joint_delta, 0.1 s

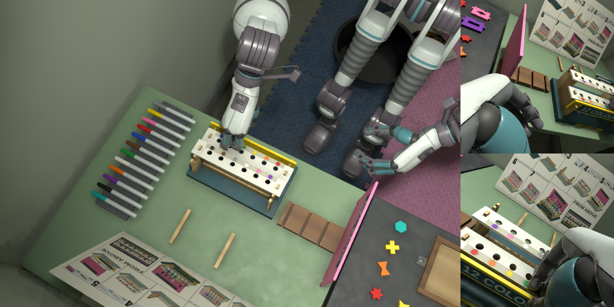R joints 14 26 -12 129 16 -84 20, 533 -203 103, 0 0 -100, 99 11 0, 10, tips 22 44 153, 30 76 155, 5 72 155. L joints -15 16 -1 138 42 -60 49, 376 75 112, 1 -85 -52, -93 -20 30, 40, tips 21 -28 153, 30 -88 155, 6 -88 154. Torso joints 525. Camera 927 46 1147, -30 -22 -93, -57 82 -1

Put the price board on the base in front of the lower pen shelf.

R500501499500499500499490t500505500i500494500m500494500 L500500500500500500500501t500501500i500500500m500500500
